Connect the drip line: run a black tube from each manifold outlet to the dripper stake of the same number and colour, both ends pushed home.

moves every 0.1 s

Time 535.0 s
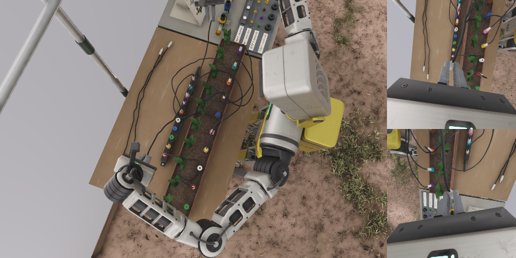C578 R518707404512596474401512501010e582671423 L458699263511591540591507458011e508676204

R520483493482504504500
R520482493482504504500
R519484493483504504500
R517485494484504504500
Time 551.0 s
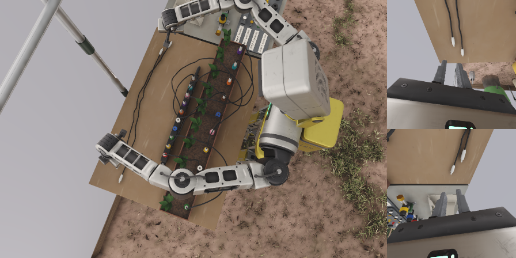C578 R471750420491591540400492498024e546679404 L409750263470593479573508432024e489687241

R487545517513492503500 L486548496490507513500
R488546515512492502500e490533494 L488546498492506512500
R489543512510493502500e491533493 L489544498493505510500
R492538508507495502500 L492538497494503507500
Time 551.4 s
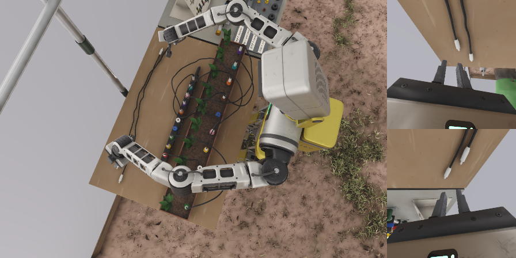C578 R466770426484583553402490485024e542693401 L404770262454584471565510425024e488697243

R495531505505497502500 L495531498496502505500
R498522503 L498521499
R499513500 L499513500
R500506500 L500506500
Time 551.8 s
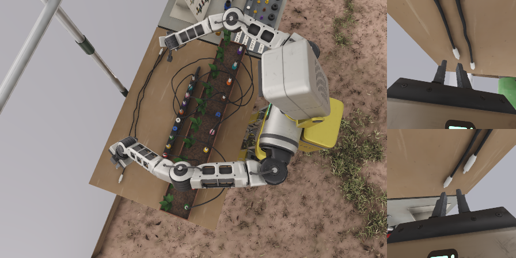C578 R465778427482581555402490483024e540701398 L403778262451582470564510424024e489704247

R500503500 L500503500
hold
hold
hold
R500502500500500500519 L501501502500500500511
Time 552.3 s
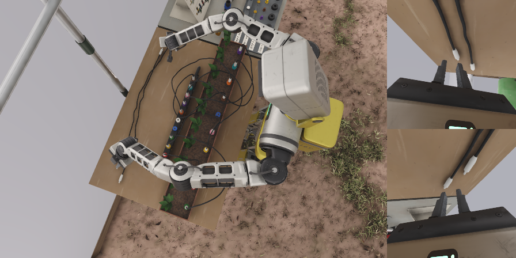C578 R465779427482581555402489483024e540701398 L403779262451582470564510424024e489705247

R500505500 L502502504
R500509500500499500500 L503505506500501500500
R500512499 L504508508
R500513499 L504510508
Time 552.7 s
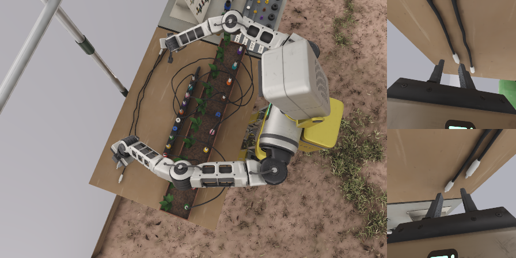C578 R466782427481581555402490482043e539704397 L405781264450582470563510423035e489706248

R499513499500499500500 L504510507
R499510500 L503510504
R500506500 L501510502
L500508501
